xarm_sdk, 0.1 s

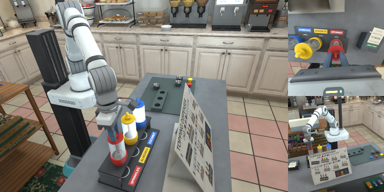R 519 -419 229, 1 1 -100, 14 -99 -1, 24. Base. Camera 799 -819 690, -31 78 -54, 94 33 -6
arm.set_servo_cartesian([519.0, -419.1, 229.0, -179.7, -0.7, 7.8])
arm.set_gripper_position(184)
base.move(0.0, 0.0, 0.0)

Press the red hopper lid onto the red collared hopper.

arm.set_servo_cartesian([518.4, -418.5, 215.8, -179.4, -0.4, 7.8])
arm.set_gripper_position(87)
base.move(0.1, 0.0, 0.0)
